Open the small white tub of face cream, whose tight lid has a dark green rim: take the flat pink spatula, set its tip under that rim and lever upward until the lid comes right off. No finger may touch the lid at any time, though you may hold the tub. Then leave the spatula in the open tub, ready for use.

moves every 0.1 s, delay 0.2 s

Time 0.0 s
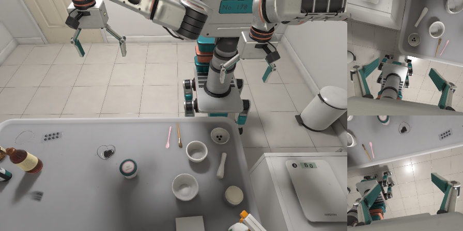C553 R435609401500600500400500499144e512577399 L564625381500600500400500499144e645569402

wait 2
R499500502501501500500
R497501505502502501500
R494501509505503502500
R491501514507505503500
R488501519509507505500
R486501523511508506500
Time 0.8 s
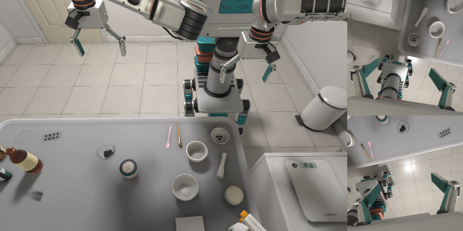C553 R434609402499600502400499500144e512578398 L564625381500600500400500499144e645569402

R485500528514510507500e487526494
R484497532516511508500
R483495535518513510500
R483491538520514511500
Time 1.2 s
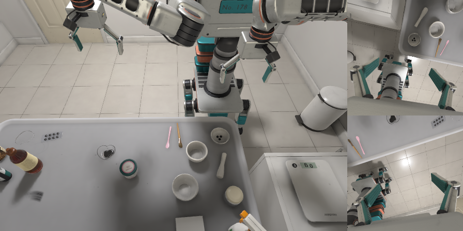C553 R430610408494599513401493508144e509583397 L564625381500600500400500499144e645569402

R484487541522516513500e480539497
R486483542524517514500e478543499
R489478542526518517500e476548501
R493473541528519518500e476550503
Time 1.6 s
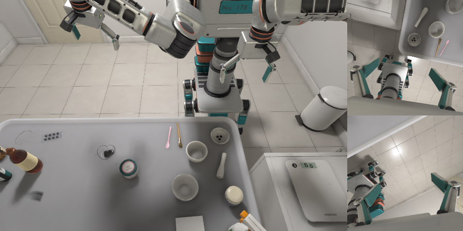C553 R424607420486593535404479520144e504593395 L564624381500600500400500499144e645569402

R498467539530520521500e475552506
R504462534532520523500e474554509
R510457528533520525500e472555513
R517454521534520527500e471557517
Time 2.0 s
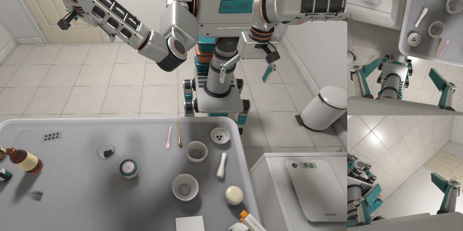C553 R421600433480575563416454529144e496608396 L564625381500600500400500499144e645569402

R524452511535520529500e470557521
R532453500537519532500e469558526
R541456489538518534500e469558531
R549462478539517536500e468557536
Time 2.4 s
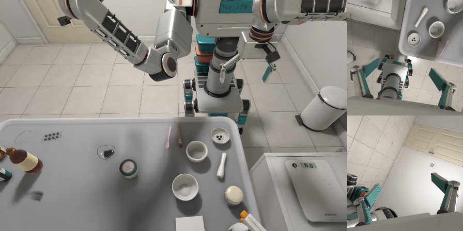C553 R426585441479542589441423522144e487626400 L564625381500600500400500499144e645569402

R557471467540515538500e468555541
R563483457541513540500e468553545
R570497449541511542500e468550549
R575514443542508544500e467546553
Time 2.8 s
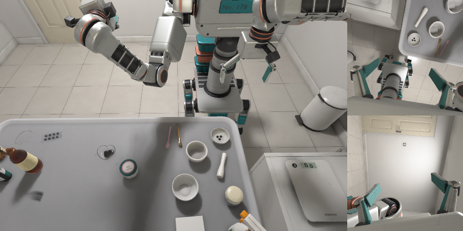C553 R440572436489495599477403493144e477643410 L564624381500600500400500499144e645569402

R579532440542506545500e466541557
R583552441543503547500e466535561
R589575444544502551500e463528563
R597598452543501555500e461518562
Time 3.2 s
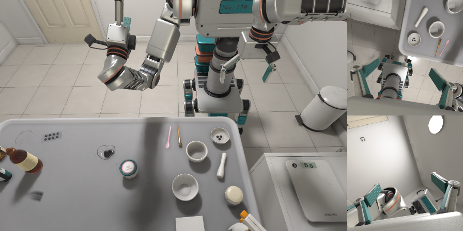C553 R463574419511452587520415451144e467659426 L564625381500600500400500499144e645569402

R602615467536502559500e459506553
R600622484523503560500e459491536
R591617499506504558500e462478515
R576605507488503554500e468468496
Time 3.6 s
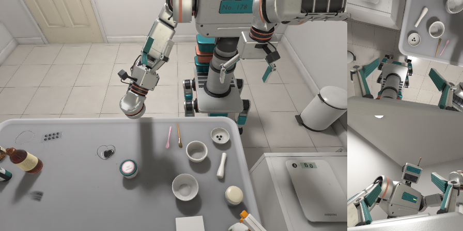C553 R492600403546434559555468422144e456666445 L564625381500600500400500499144e645569402

R559592509473502548500e473462482
R543580506462499543500e479458473
R527571500456496537500e483457470
R513562493454492533500e486457470
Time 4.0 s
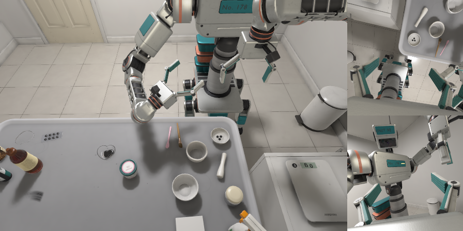C553 R519635404577472558560502420144e446659447 L564624381500600500400500499144e645569402

R501555487455490529500e488459473
R491549481456488527500e490460476
R482543476458487525500e491462480
R475537471461486523500e491463483
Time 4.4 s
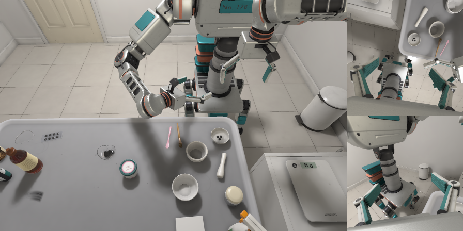C553 R526656404573529562567489427144e441646438 L564625381500600500400500499144e645569402

R470531468464486522500e492465486
R467525465466486521500e492467489
R465518464469486520500
R465511465471486519500
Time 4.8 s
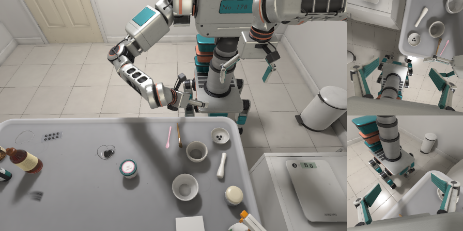C553 R520669396551570549581479445144e439635432 L564625381500600500400500499144e645569402

R465506466474486518500
R467502467477487517500
R469499470480488516500
R472497472482489514500
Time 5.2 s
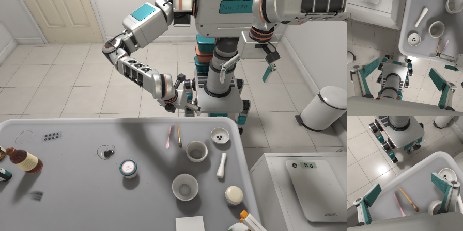C553 R509674384528592529592482465144e436626430 L564625381500600500400500499144e645569402

R475495475485491513500
R478495479487492511500
R482494483490493509500
R486495487492495507500
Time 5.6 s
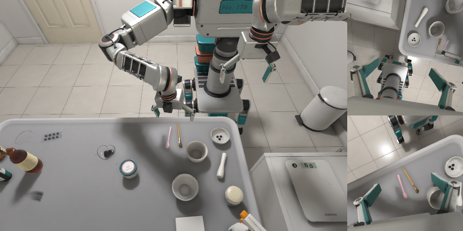C553 R499674375511599511598492480144e435619429 L564625381500600500400500499144e645569402

R490496490494496505500
R494497494
hold
hold
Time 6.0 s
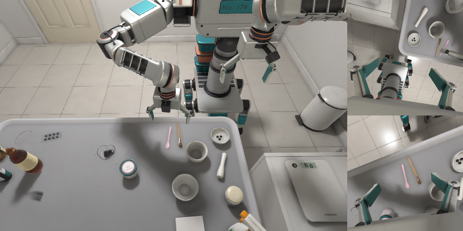C553 R494672370501600502599499487144e434616429 L564625381500600500400500499144e645569402

hold
R500516500500500500460
R500531500500500500460
R500545500500500500460
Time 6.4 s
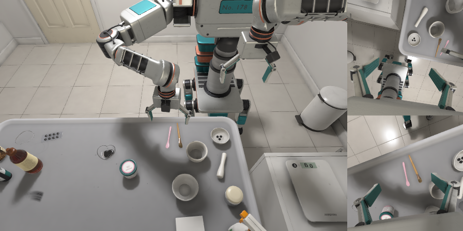C553 R494672369500600500599500488144e434616429 L564625381500600500400500499144e645569402

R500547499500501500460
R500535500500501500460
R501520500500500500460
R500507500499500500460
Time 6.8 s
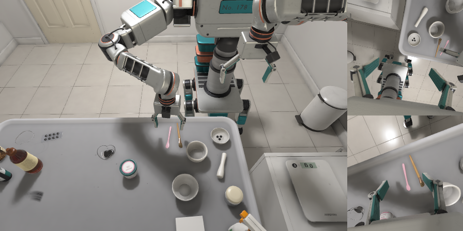C553 R494683369500600500599500488104e435621430 L564625381500600500400500499144e645569402

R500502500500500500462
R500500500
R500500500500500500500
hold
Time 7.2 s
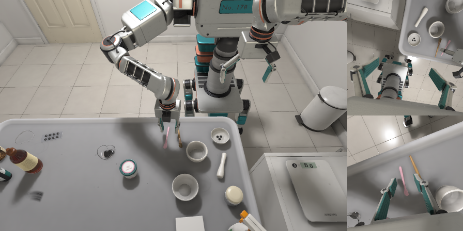C553 R494688369500600500599500487045e435623430 L564624381500600500400500499144e645569402

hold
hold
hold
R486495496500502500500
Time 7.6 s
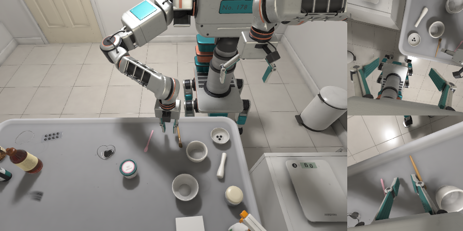C553 R494688369500600500599500487038e435623430 L564625381500600500400500499144e645569402

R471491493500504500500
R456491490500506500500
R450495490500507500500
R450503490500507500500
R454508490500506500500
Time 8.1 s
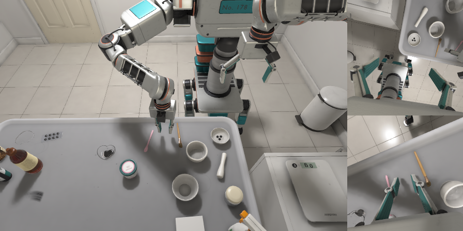C553 R487686368500600500599500484038e433621433 L564625381500600500400500499144e645569402

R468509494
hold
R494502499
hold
